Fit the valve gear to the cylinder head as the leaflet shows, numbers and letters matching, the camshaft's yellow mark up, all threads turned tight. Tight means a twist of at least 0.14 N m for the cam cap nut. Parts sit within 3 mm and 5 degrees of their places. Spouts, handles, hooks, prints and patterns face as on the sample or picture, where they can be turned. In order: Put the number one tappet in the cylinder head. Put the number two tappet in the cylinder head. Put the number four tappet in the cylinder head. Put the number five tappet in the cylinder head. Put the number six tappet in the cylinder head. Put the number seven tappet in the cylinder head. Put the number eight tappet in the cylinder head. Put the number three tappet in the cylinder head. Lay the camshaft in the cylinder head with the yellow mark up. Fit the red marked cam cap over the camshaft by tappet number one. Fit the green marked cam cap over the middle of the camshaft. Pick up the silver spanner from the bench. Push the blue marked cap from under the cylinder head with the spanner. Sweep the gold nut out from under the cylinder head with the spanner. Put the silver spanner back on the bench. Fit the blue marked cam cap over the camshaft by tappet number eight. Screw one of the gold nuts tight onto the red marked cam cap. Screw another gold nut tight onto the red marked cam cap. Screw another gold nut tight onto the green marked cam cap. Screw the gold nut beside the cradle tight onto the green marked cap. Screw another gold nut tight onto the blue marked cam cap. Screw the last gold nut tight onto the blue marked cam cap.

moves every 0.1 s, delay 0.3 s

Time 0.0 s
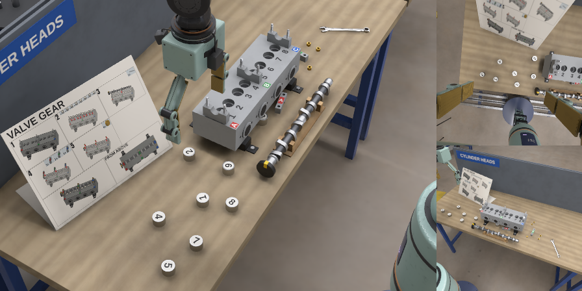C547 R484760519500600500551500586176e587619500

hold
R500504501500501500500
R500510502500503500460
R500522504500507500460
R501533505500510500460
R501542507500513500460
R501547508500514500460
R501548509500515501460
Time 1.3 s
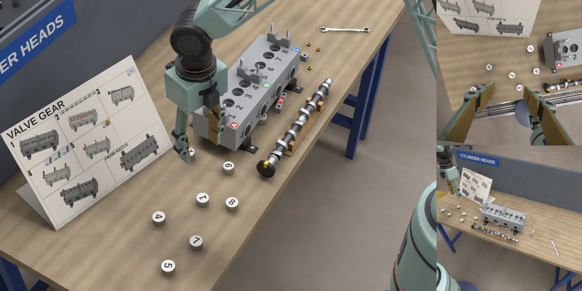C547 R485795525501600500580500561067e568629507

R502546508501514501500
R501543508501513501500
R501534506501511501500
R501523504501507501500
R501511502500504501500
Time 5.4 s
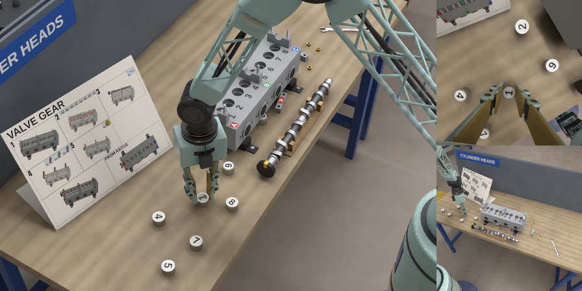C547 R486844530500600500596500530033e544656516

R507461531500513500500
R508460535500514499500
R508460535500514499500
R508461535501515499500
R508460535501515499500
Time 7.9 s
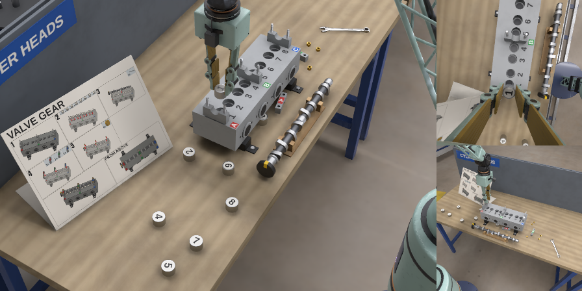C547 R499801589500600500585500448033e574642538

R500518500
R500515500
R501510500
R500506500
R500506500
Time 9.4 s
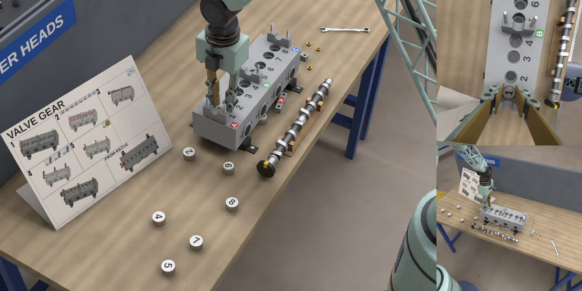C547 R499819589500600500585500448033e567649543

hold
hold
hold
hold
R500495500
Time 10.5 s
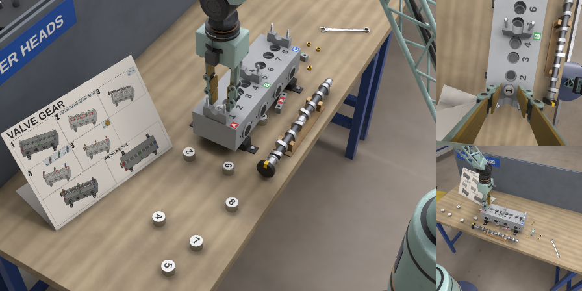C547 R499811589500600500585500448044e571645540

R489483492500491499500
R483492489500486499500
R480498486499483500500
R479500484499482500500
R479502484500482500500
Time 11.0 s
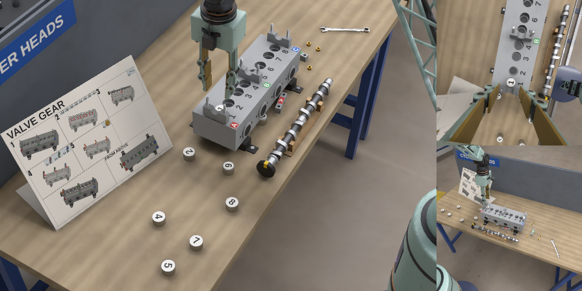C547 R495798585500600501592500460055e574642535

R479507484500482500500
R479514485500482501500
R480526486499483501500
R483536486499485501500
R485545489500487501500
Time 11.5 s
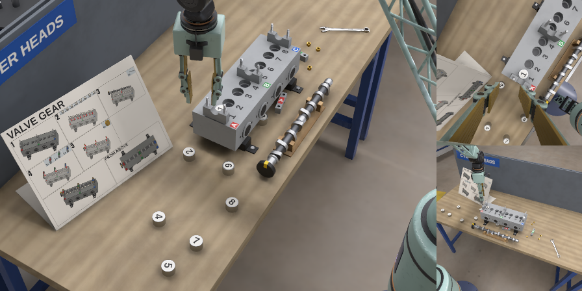C547 R483801577501600501600499494055e566645532

R489546492500490501500
R493545495500494501500
R496543497500497501500
R499537498
R500531500500500502500
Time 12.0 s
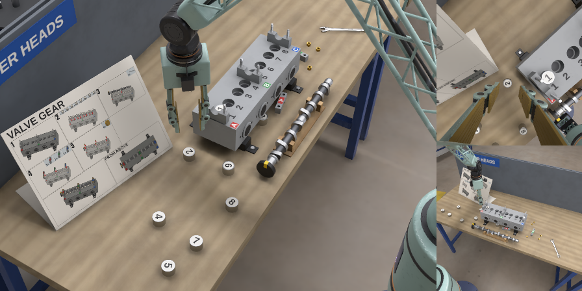C547 R476824572501600500599499516055e550657535

R500522500
R500514500
R500506500
hold
hold
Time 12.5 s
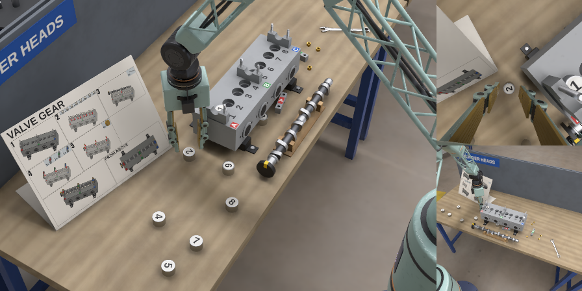C547 R475839571500600500599500517055e543664539

hold
R500505500
R500510500
R500513501
R500511500500500500460
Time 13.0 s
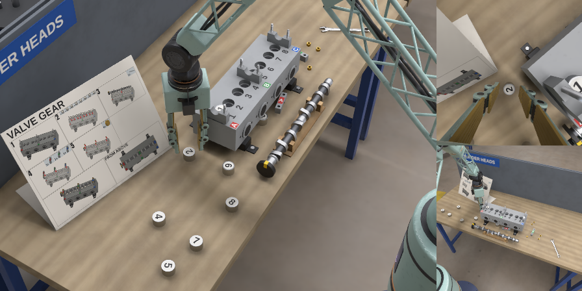C547 R475840571500600500599500517055e543664539

R500506500500500500460
R500502500500500500460
R500500500500500500460
hold
hold
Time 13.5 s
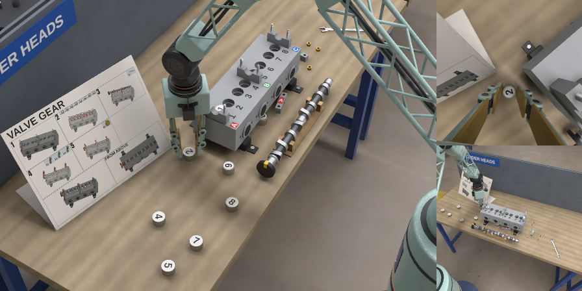C547 R475845571500600500599500517034e540667540

hold
hold
R500495500
R501488500
R502476501500501500500
R502465502500503500500
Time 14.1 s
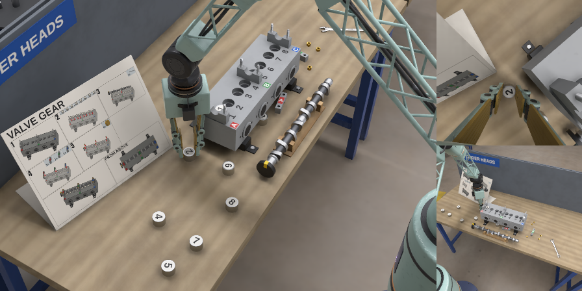C547 R475844571500600500599500517033e541667540

R503455503500504500500
R504450505500505499500
R507448506499508499500
R508450508499510499500
R511451510500512499500
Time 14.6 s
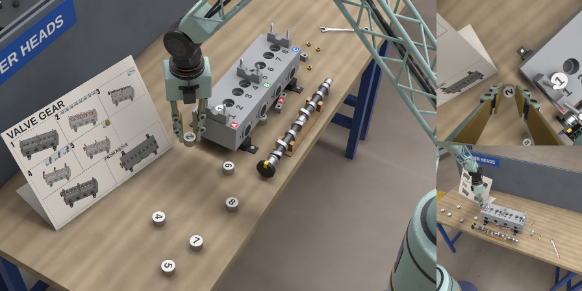C547 R477824573499600501599501511033e552656536

R512454511500513499500
R513462512500515499500
R514472513500517499500
R515485514499518499500
R516493515499518499500
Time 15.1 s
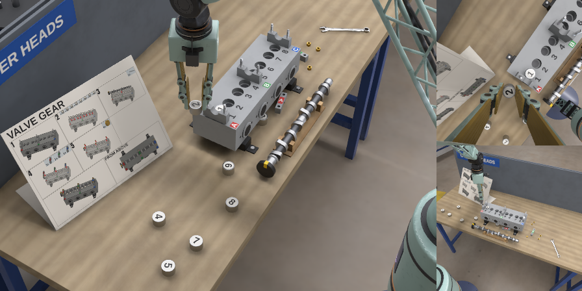C547 R483799578499600500599501488033e567644532

R516499515500518499500
R516500514501518499500
R516501514501518499500
R516503514501518500500
R516509515500518500500
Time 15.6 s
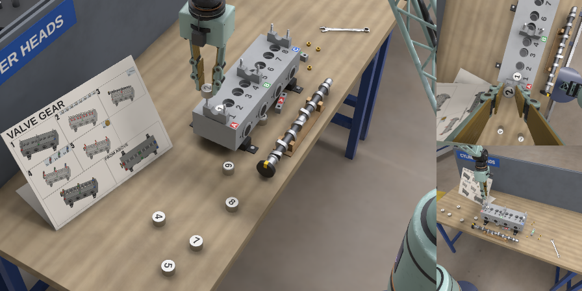C547 R491794585500600499589500454033e574642535

R516515514500518499500
R516522514501517499500
R515525513501516499500
R512526511501514500500
R509525508500510500500
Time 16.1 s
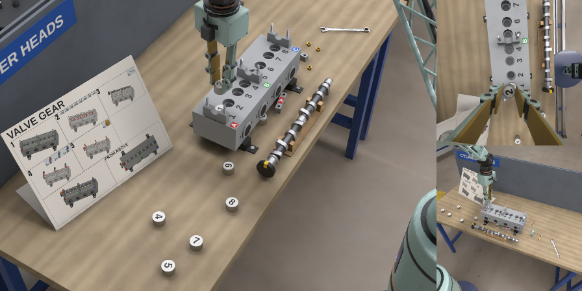C547 R499800593500600499571500429033e576642539

R505519504501505500500
R502513502501502500500
R501506500
hold
hold
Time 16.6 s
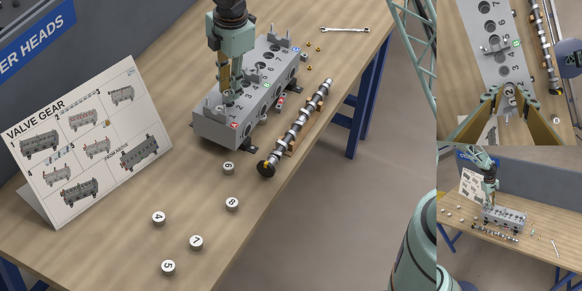C547 R504812597500600500556500417033e573646545

hold
R499502500
R500505500
R500507500
R500507500
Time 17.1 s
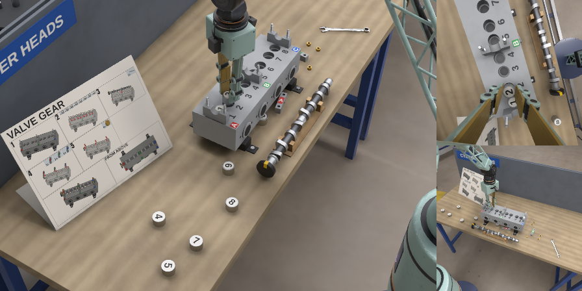C547 R504813597500600500556500417033e572647546

R500507500
R500507500
R499507500
R499506500
R500504500
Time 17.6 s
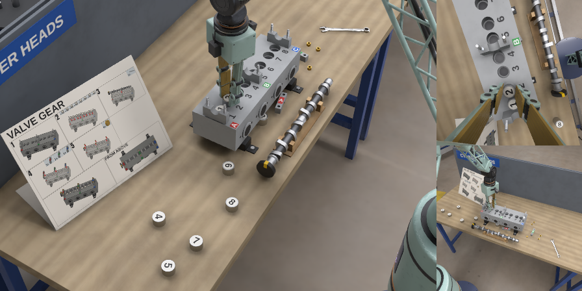C547 R505817597500600500556500417033e570648547

hold
hold
R499500500500500500511
R499499500
R500498500
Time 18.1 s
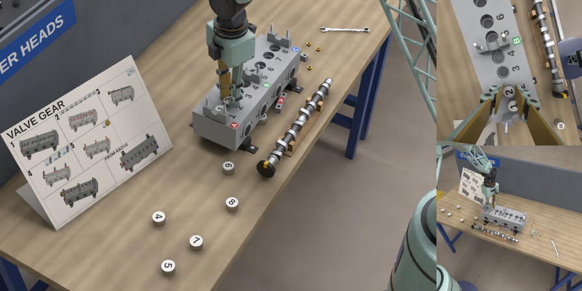C547 R505819597500600500556500417033e569649548

hold
hold
hold
hold
hold
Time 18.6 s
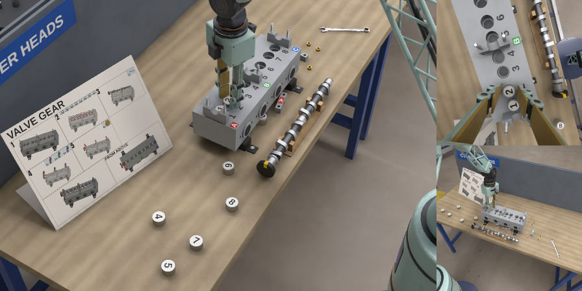C547 R505818597500600500556500417044e570649547

R500495500
R500488500
R499478499
R497471496500499500511
R493465489500496500500
R489465480500492499500
R483472470499488499500
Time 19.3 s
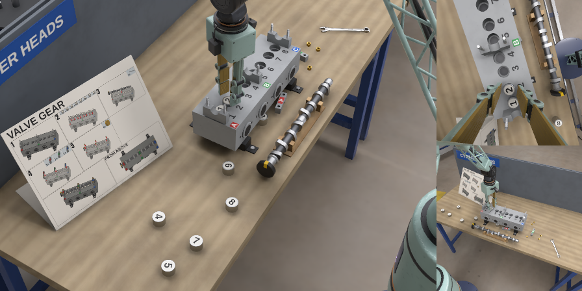C547 R504812597500600500556500417044e574645544

R478482462499486500500
R474494457499484500500
R474504453499482500500
R474514454499482500500
R475519455499483500500
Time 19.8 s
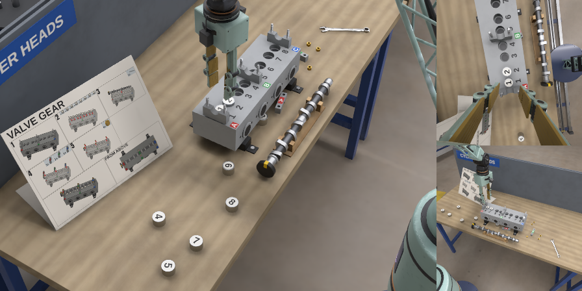C547 R496797582500600501571501430055e575640531

R475523456499484500500
R475525456498483501500
R475526457498483501500
R475526457499484501500
R475526456499484501500
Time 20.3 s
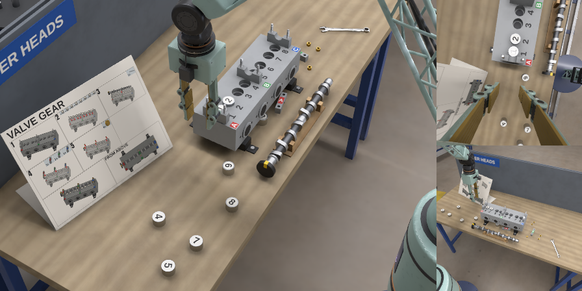C547 R482806557501600501590499456055e562645522

R475526457498484502500
R476526457498483501500
R476526457499483501500
R477527459499485502500
R479528464498487502500
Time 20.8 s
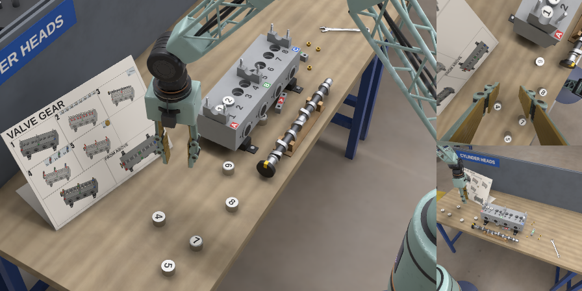C547 R468819534501600501599499486055e547653512

R485528474498490501500
R491528484499494501500
R496523493499497502500
R499515498
R501507501
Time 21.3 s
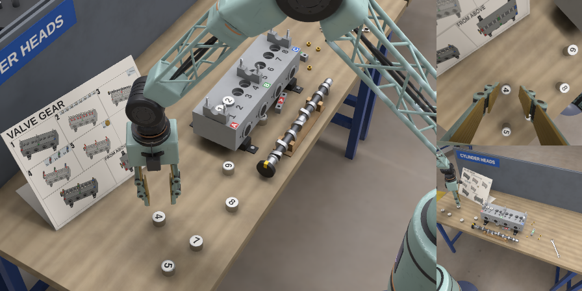C547 R458834515501600501599498510055e534663504

hold
R500500500
hold
R500501500
R500505500
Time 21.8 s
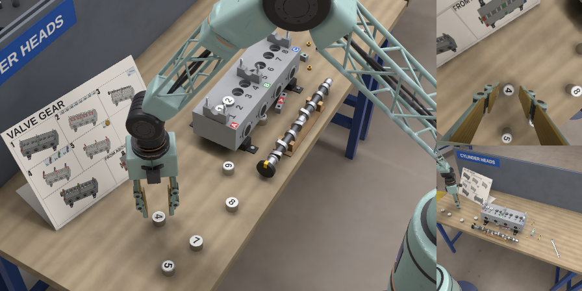C547 R457840514500600500599500512055e532664504

R499509500
R499512500
R500511500500500500460
R500507500500500500460
R500503500500500500460
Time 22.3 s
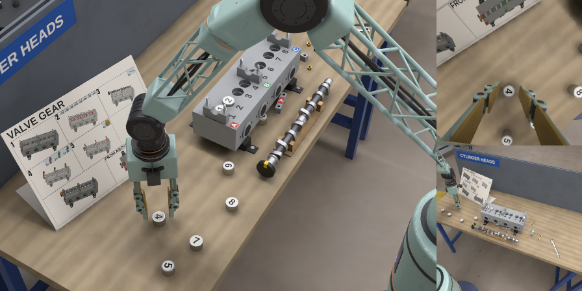C547 R457843514500600500599500512055e530667505

R500500500500500500460
R500500500500500500490
R500500500500500500490
R500500500500500500490
hold
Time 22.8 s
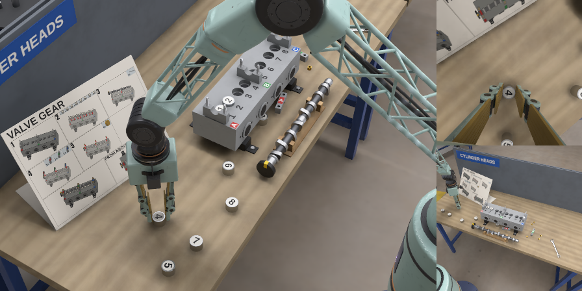C547 R457845514500600500599500512033e529668505

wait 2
R500495500
R501490502500498500500
R504483507500495500500
R507479513500491500500
R512477520499487500500
R514479525500483499500
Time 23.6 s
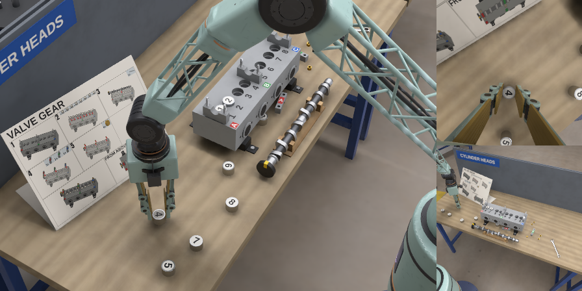C547 R458841516500600500599500515033e532665505

R515479527500482499500
R515479527501481499500
R516479528501481499500
R516480527501481499500
R516480527500481499500
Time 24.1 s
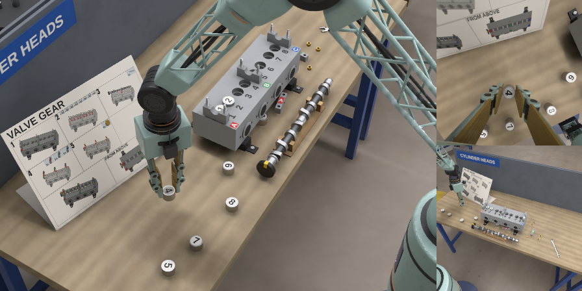C547 R465829529499600499589501545033e543657512

R516480527501481499500
R515480528501481499500
R515479527501482499500
R515480527501482499500
R516480527501481499500
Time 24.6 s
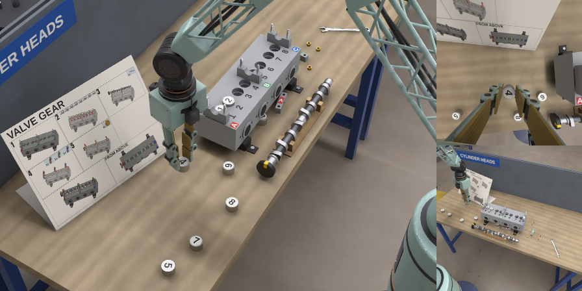C547 R474818543499600499567501574033e554650519

R516480528501481499500
R516479527500481499500
R515479527501481499500
R515480527501481499500
R515480527501481499500
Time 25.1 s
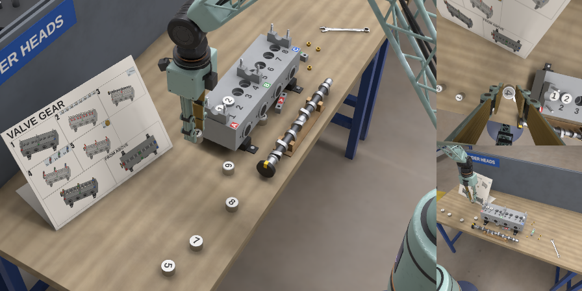C547 R482807558499600499536501593033e564644524

R515481528501482499500
R515484527501482499500
R516488527501481499500
R515494527501481500500
R515497527501481500500
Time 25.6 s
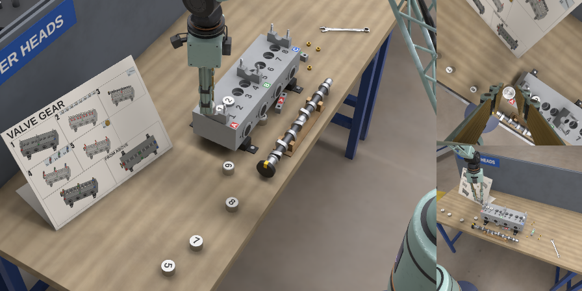C547 R491796573500600499501501600033e574640529

R516500528501481499500
R516502528501481499500
R515503527501481499500
R515503527501482500500
R516504527501482500500
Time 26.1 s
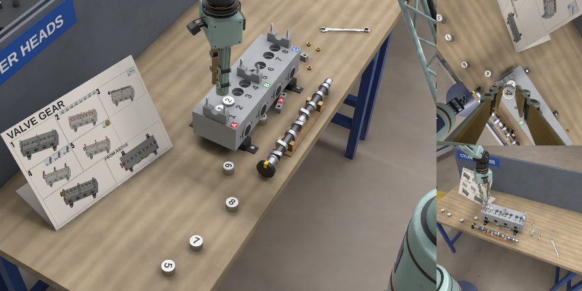C547 R499794587500600499468501595033e578640534

R516504527501481500500
R515503527501481500500
R515503527501481499500
R515504527501482499500
R514507525501483500500
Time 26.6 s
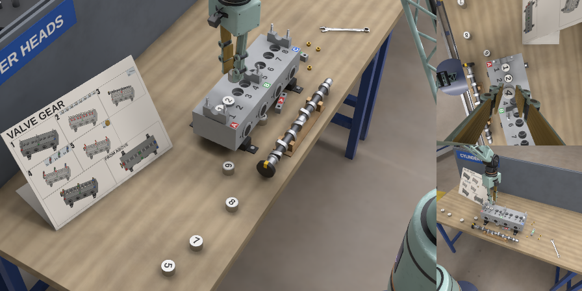C547 R508797603499600499433500575033e581641544

R512513519501486500500
R509520514502490500500
R504526508502495499500
R502528503
R500523500501500500500
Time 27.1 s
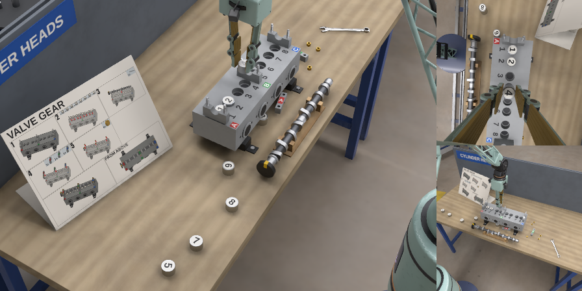C547 R515803615500600499415500552033e582644552

R500514499
R500507500
R499503500500500500500
R500499500
hold
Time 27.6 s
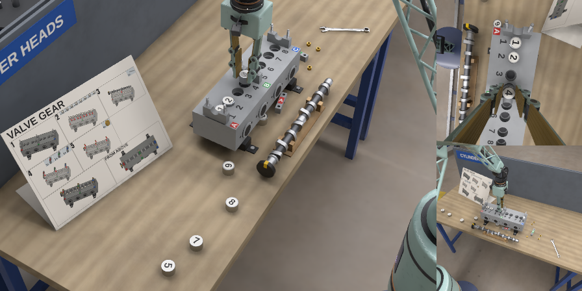C547 R515813616500600500414500551033e578648555

hold
R501503500
R501505500
R500507500
R500507500
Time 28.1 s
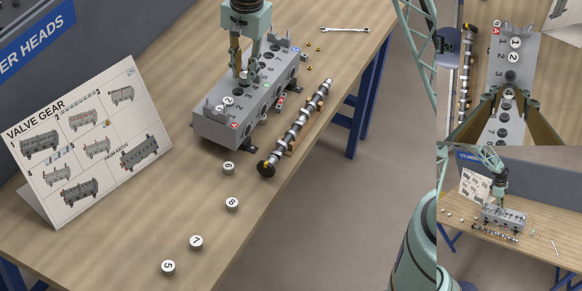C547 R515813616500600500414500551033e577648556

R500507500
R500507501
R500507501
R500506501
hold
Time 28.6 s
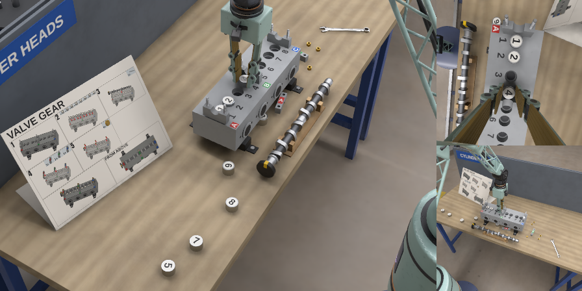C547 R515817616500600500414500551033e576650557

hold
hold
R500499500500500500511
hold
R500498500
R500499500
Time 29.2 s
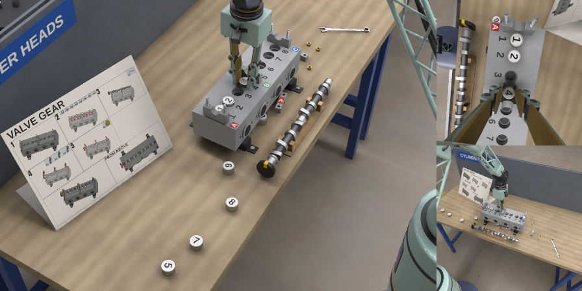C547 R515819616500600500414500551033e575651558

hold
hold
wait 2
R500494500
R500487500
R500476500
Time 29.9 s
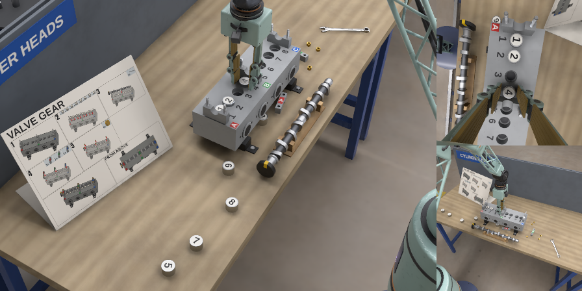C547 R515818616500600500414500551044e575650558

R500469500
R500466498500501500500
R498469494500503500511
R495478486500508499500
R491486477500513499500
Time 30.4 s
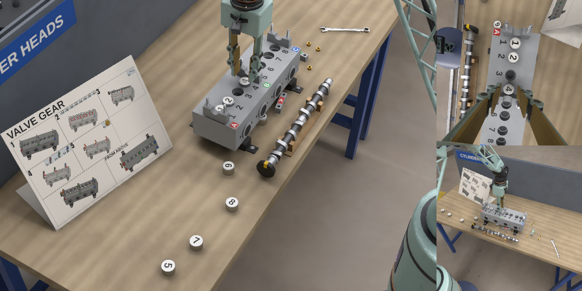C547 R515807616500600500414500551044e581645552

R489495470499516500500
R489499466499518500500
R488500465499519500500
R487500465499519500500
R488500466499519500500
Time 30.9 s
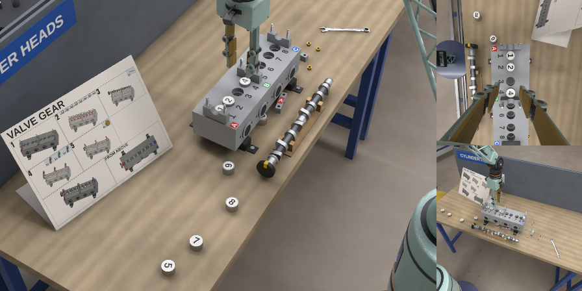C547 R512798606500600501425499566055e582641545

R488501465499519500500
R488500464499519500500
R488500465499518500500
R488500466499518501500
R488500466498519501500
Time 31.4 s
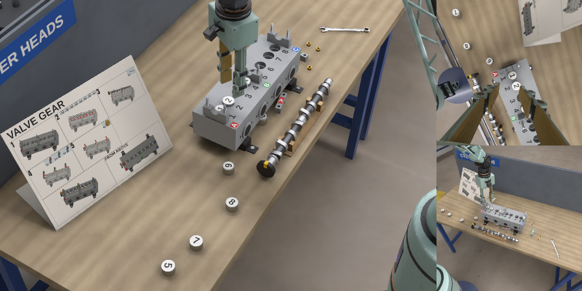C547 R505798585500600501457499590055e580638533

R488501465498519501500
R487504465498519500500
R488508465499519500500
R488512466499519501500
R488513465499519501500
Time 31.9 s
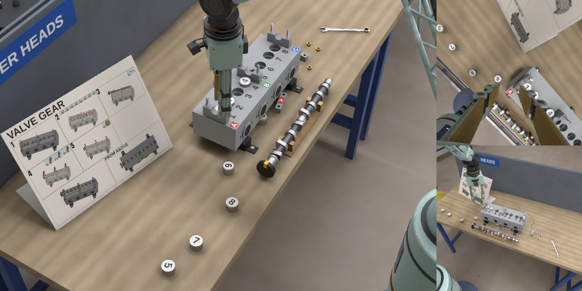C547 R498799566500600501492499600055e577637524

R488513465498519501500
R488514465498519500500
R488514466499519500500
R487514465499518501500
R488514465498518501500
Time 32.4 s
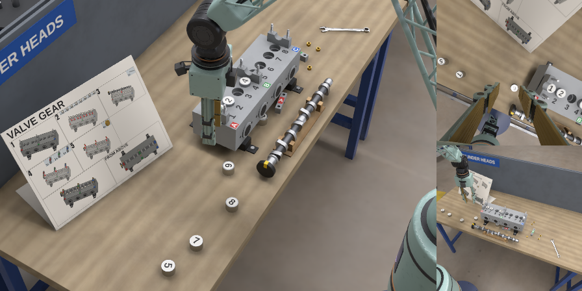C547 R492804549500600501525499597055e572638518

R488514465498519501500
R488514465499519501500
R488513465499519501500
R488513466499519501500
R488514466499519501500
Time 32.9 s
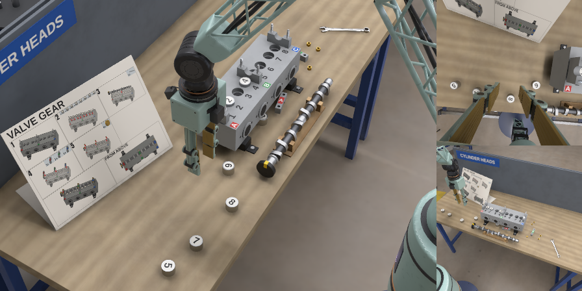C547 R484813528501600501561499580055e561642508

R488514465499519501500
R488514465498519501500
R488514465498519501500
R488513465499518501500
R488514465499518501500
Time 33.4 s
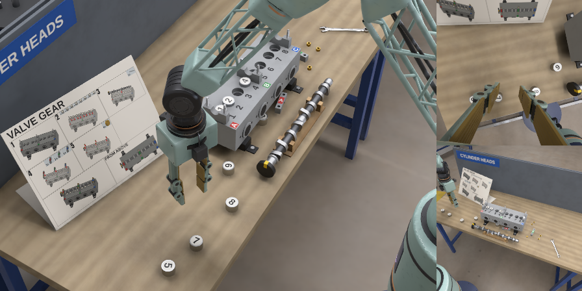C547 R478821509501600502585499552055e553647499

R488514465499519501500
R487514465498519501500
R487514465498519501500
R488514467499518501500
R491516471499515501500
